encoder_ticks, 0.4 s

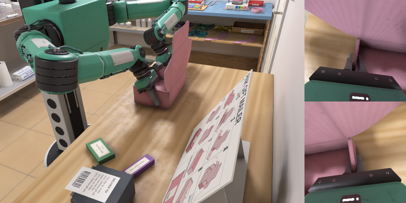R joints 98 36 -108 126 -121 76 -85, 524 -110 29, 46 2 -89, 3 -100 -1, 9. L joints 94 35 -101 127 60 -92 93, 517 126 48, 47 15 -87, 3 -99 -15, 15. Torso joints 509. Base. Camera 858 -883 567, -36 76 -54, 91 41 -3
3158,2463,824,3486,668,2914,1080,9,3114,2441,904,3490,2729,1000,3110,15,509,0,0,2048

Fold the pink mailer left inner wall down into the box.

3157,2461,822,3487,662,2916,1085,9,3093,2470,916,3499,2707,1044,3118,11,509,0,0,2048
